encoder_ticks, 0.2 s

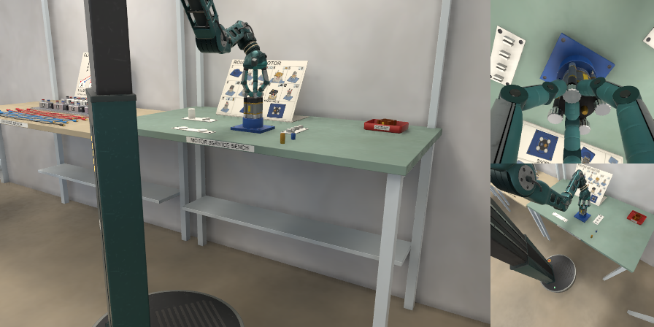R joints -47 35 70 -42 -109 -90, 451 295 1001, 1 -1 -100, -56 83 -1, 16, tips 0 -16 151, 14 8 151, -14 8 151. Torso joints 826. Base. Camera -228 -1204 1166, 38 89 -26, 92 -39 0
1513,2441,2845,1569,804,1025,16,0,-16,151,14,8,151,-14,8,151,826,0,0,2048

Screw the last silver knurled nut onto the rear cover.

1516,2444,2842,1572,801,1027,1,0,-7,147,0,0,144,-1,1,144,826,0,0,2048
